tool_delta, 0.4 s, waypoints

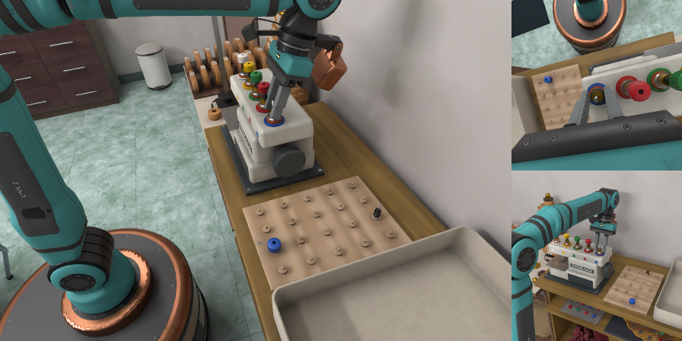R 10 330 549, -33 94 -9, -27 0 96, 27. Camera 530, -5 67 74, 100 8 0

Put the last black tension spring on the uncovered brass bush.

R509499475500500500500
